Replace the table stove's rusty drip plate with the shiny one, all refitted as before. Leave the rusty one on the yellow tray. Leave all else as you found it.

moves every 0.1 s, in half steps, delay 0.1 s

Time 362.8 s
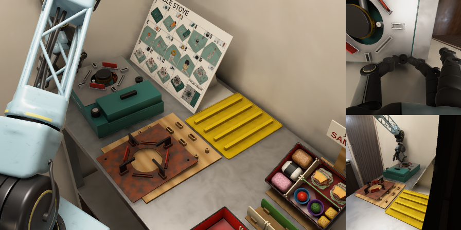C541 R410712551501600499416500445021t500478675i530600674m500521677r470600674e453582463

Ri500508495m500494498r500508495
Rt500503499i500506496m500493498r500506497
R500502502500502500500t500502500i500502499m500496499r500501499
R499504504500506500500t500501500i500497502m500499500r500497502
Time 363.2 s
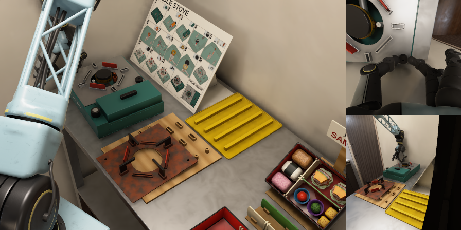C541 R410712551501600499416500445021t500478675i530610668m500521678r470611668e453582463

R499504504502494500500t500499500m500501500
R500504502502456500500
R500504500500422502500t500498500m500501500
R500504500500410502500
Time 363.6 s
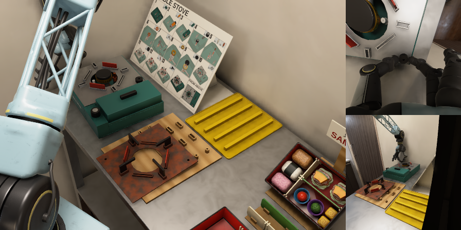C541 R410712551501600500429501430024t500476675i530607670m500524678r470607670e454583464

R500502500500408500500t500498500m500502500
R498498500500426500500i500518487m500499500r500518487
R500500500500458500500t500503499i500516488m500493498r500516488
R502502500500504500500t500509498i500506496m500486496r500506496
